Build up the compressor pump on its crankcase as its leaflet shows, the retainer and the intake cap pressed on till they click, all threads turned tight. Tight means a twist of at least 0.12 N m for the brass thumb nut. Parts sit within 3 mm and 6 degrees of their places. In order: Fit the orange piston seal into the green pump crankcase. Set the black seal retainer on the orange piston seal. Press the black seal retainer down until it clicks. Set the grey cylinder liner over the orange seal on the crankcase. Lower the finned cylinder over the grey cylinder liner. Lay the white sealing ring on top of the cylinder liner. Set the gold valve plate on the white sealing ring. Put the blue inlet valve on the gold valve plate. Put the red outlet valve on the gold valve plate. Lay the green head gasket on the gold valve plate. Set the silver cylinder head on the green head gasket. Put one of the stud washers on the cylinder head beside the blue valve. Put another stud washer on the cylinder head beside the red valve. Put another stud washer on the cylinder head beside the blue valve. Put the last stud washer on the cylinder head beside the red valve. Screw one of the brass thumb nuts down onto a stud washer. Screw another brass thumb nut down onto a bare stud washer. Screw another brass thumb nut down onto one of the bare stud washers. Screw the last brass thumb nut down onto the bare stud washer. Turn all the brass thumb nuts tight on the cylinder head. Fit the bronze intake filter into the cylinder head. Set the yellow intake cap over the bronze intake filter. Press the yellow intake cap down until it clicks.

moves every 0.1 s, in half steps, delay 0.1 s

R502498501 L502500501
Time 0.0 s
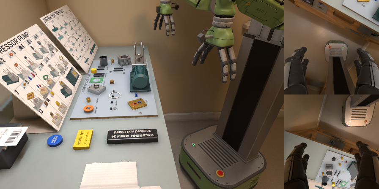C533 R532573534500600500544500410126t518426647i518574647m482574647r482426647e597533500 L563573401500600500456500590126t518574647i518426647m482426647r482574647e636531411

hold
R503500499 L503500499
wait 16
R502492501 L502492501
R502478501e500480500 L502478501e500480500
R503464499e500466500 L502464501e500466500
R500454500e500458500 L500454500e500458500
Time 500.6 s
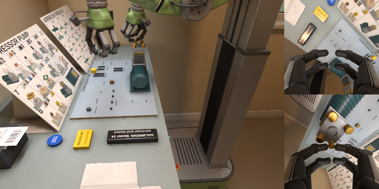C533 R488569479482596521424500435016t520484630i518516631m482511629r482489629e560527511 L467559400500600500431500573015t519515631i518484631m482485630r482515630e540520411

R503474497497464492500t499497500r500491501
R505480493496436488500t499500500i500501500
R504490491495412487500t499501500m500503501r500497501
R503498488494396489500
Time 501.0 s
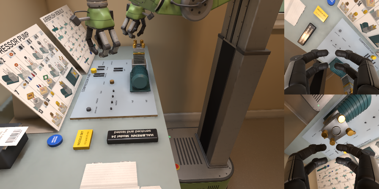C533 R489565477482598510458502409021t519482631i518518631m482518630r482481630e562525512 L468559400500600500431500573015t519515631i518484631m482485630r482515630e540520411

R501500487494392493500
R501500487494390500500r500501500e519490512
R504500486492390503500m500499500
R504500486492394508500
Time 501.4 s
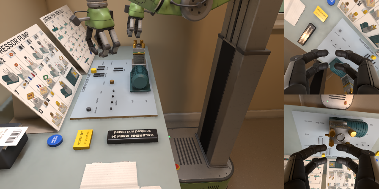C533 R489565474484598492535498406020t518482631i518518631m482519630r482481631e565523515 L467559400500600500431500573015t519515631i518484631m482485630r482515630e540520411

R503498488492398514500
R504506491495420513500
R502518494496452509500
R501524498498478506500
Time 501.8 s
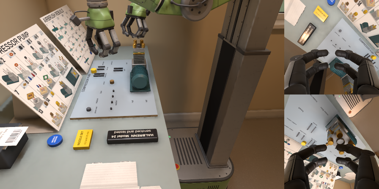C533 R489567471484596478580500440020t518482631i518518631m482518630r482482631e568524516 L468559400500600500431500573015t519515631i518484631m482485630r482515630e540520411

R502524501
R502518501
R502508501500500500500
hold
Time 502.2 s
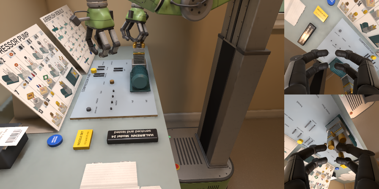C533 R489571471484596477582500443020t518482631i518518631m482518630r482482631e568525516 L467559400500600500431500573015t519515631i518484631m482485630r482515630e540520411

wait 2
Rt500503500i500496500m500497500r500503500
Rt500505500i500495500m500495500r500505500
R502498501500502500500i500495500r500505500
Rt500501500i500494500m500495500r500505500
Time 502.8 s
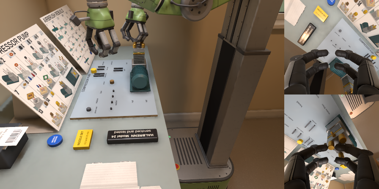C533 R489571471484596477582500442013t518485631i518515631m482514630r482485631e568525516 L467559400500600500431500573015t519515631i518484631m482485630r482515630e540520411

R504498502500502500500t500498500i500499500m500495501r500505500
Ri500500499m500495500r500505500
R502500501m500495500r500505500
R500500500500506500500m500495500r500505500
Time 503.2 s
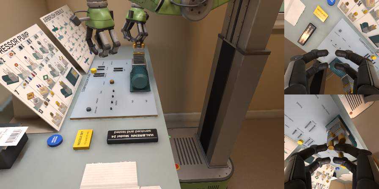C533 R489570472484596478581500442015t518483631i518514631m482509631r482491631e569525516 L468559400500600500431500573015t519515631i518484631m482485630r482515630e540520411

R499500502500524500500t500501500i500499500m500498500r500503500
R498498506499542502500t500509495i500488493m500490493r500510493
R498498506499550502500t500516491i500478486m500481485r500519485
R497500507500552500500t500520487i500472479m500475478r500525478
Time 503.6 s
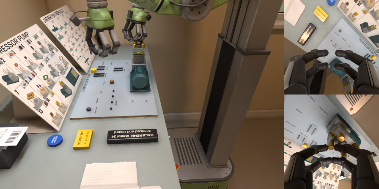C533 R488570472478596482564500423010t518486630i518513630m482506629r482494629e570526517 L467559400500600500431500573015t519515631i518484631m482485630r482515630e540520411

R497500507500554500500t500518488
R497500507500556500500t500520487i500471479m500475480r500525480
R497500507500554500500i500471478
R497500507500554500500e494498498
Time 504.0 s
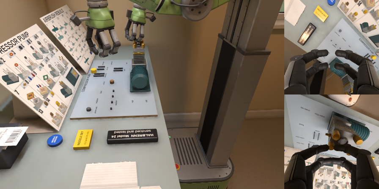C533 R488570474474596492530500405010t518487631i518513630m482505629r482495629e569527517 L468559400500600500431500573015t519515631i518484631m482485630r482515630e540520411

R497500507500556500500
R498502510500556500500
R500502511500556500500
R502502512500556500500
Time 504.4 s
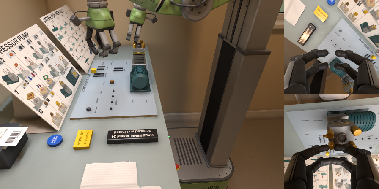C533 R487570476473596502491500400010t518487631i518513630m482505629r482495629e567527516 L468559400500600500431500573015t519515631i518484631m482485630r482515630e540520411

R502502512500554500500
R502502512500556500500
R504504510500556500500t501520484
R504504510500552500500
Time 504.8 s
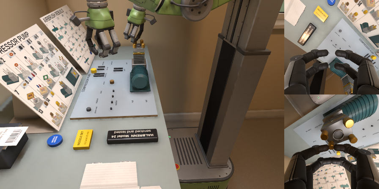C533 R488570477475596513454500411010t518487632i518513630m482505629r482495629e564527514 L468559400500600500431500573015t519515631i518484631m482485630r482515630e540520411

R502504510500534500500
R501504507
hold
hold
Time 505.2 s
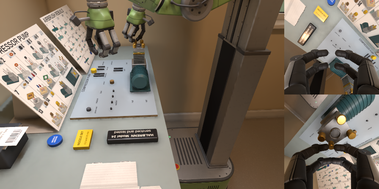C533 R488570478477596516442500419010t520487631i518513630m482505629r482495629e562527513 L467559400500600500431500573015t519515631i518484631m482485630r482515630e540520411

hold
R503504508500526500500
R506504511500546500500i500471479
R504504510500538500500
R503504508
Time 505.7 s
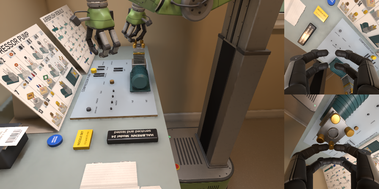C533 R489570478481596520426499433010t520487631i518513630m482505629r482495629e561527511 L468559400500600500431500573015t519515631i518484631m482485630r482515630e540520411

hold
hold
hold
R501500503500500500500 L501494503
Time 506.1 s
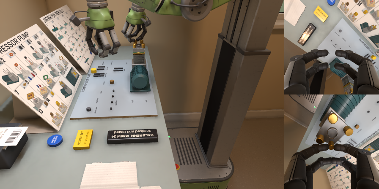C533 R489570478481596520425499434010t520487631i518513630m482505629r482495629e560527511 L468559400500600500431500573015t519515631i518484631m482485630r482515630e540520411

hold
hold
hold
R502500501500500500500 L504492502
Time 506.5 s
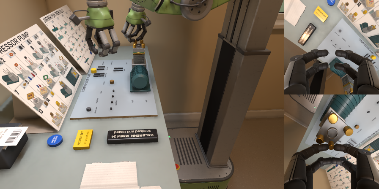C533 R489570478481596520425499434010t520487631i518513630m482505629r482495629e560527511 L467558400500600500431500573015t519515631i518484631m482485630r482515630e540520411

hold
Rm500476480
Rm500477480r500524480
Ri500472481m500478481r500522481
R503500503500502500500t499510493i500485492m500489492r500511492
R501502507500504500500t500499500i500499500m500502500r500498500
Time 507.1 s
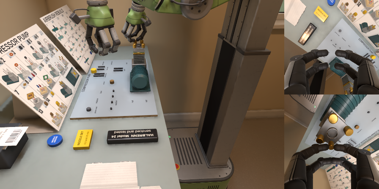C533 R489570478482596520426500433010t520487631i518513630m482505629r482495629e560527511 L468557400500600500431500573015t519515631i518484631m482485630r482515630e540519411

R501504507i500501500m500504500r500496500
R501504507502504501500t500498500i500502500m500505500r500495500
R501496507t500497500i500503500m500504500r500496500
R502484505500500500500t500496500i500504501m500504500r500496500
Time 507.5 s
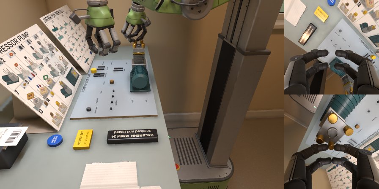C533 R489570479482596521424500435013t519485631i518514630m482509629r482491629e560527511 L468557400500600500431500573015t519515631i518484631m482485630r482515630e540519411

R504476502499484497500t500495500i500507501m500510501r500491501
R508474497499464493500t499498499i500504500
R514480493496436490500i500501500m500507501
R518490488495410487500
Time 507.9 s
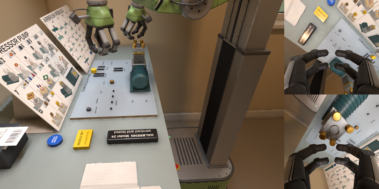C533 R489566479482597517437502423022t519481631i518519631m482518630r482483630e562525512 L467557400500600500431500573015t519515631i518484631m482485630r482515630e540519411

R518498488494396489500t500501500 L502500501
R518500488494392493500
R518498488492390499500m500500501e531488519
R520498489492390503500m500499500r500501500
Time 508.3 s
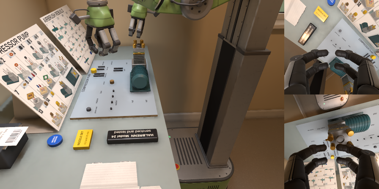C533 R493565475482598499506500400020t519482630i518518630m482519630r482481630e568523516 L467557400500600500431500573015t519515631i518484631m482485630r482515630e540519411

R520500489492394508500m500499500
R518500488493398512500m500499500e526512511 Le500498500
R515508491495420513500
R509518495496452509500
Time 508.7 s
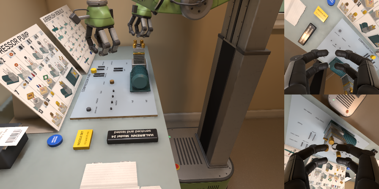C533 R496565472484597481572498431020t519482630i518518630m482518630r482482630e573524519 L467558400500600500432500573015t519515631i518484631m482485630r482515630e540519411

R505524498498478506500
R503524499
R502516501 L502498501
R502508501
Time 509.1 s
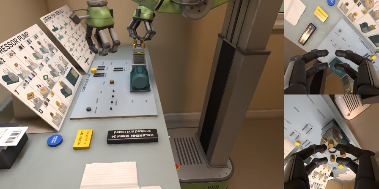C533 R497570472484596477582500443020t519482630i518518630m482518630r482482630e575526519 L467558400500600500431500573015t519515631i518484631m482485630r482515630e540519411

hold
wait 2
Rt500503500i500497500m500497500r500503500
Rt500505500i500495500m500495500r500505500
R502498501500502500500i500495500
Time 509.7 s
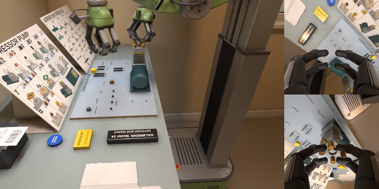C533 R497571472484596477582500443017t519483630i518517631m482517630r482483630e575526519 L467557400500600500431500573015t519515631i518484631m482485630r482515630e540519411

Rt500499500i500495500m500495500r500505500
R502500501500502500500i500498500m500495500r500505500
Ri500500499m500495500
R502500501500502500500i500501500m500495500r500505500
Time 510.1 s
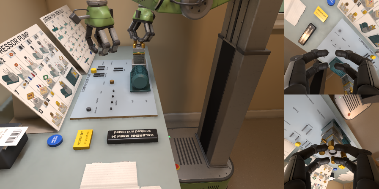C533 R497570472484596477581500442014t519484631i518513631m482511631r482489630e575526519 L467557400500600500431500573015t519515631i518484631m482485630r482515630e540519411

R500500500500506500500m500495500r500505500
R498498504500522500500m500495500r500505500
R498498506500540500500t500505498i500494497m500495497r500504497
R497500507500552500500t500513494i500483490m500485489r500514490
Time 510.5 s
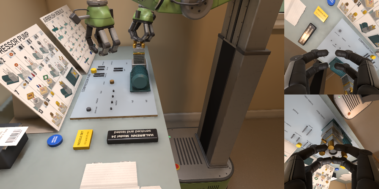C533 R496570472482596479574500433015t519483631i518514631m482507631r482493631e575526520 L467557400500600500431500573015t519515631i518484631m482485630r482515630e540519411

R498500506500554500500t500518488i500474481m500477480r500523480
R497498507500554500500t500518488i500473479m500475479r500525479
R497498507500554500500t500519487i500471479r500525480
R497498507500554500500
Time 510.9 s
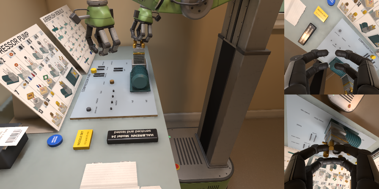C533 R496571474476596488544499410010t519487630i518513630m482505629r482495629e575528521 L468557400500600500431500573015t519515631i518484631m482485630r482515630e540519411

R497498507500554500500m500475480
R497500507500556500500
R497500507500556500500
R498500510500556500500
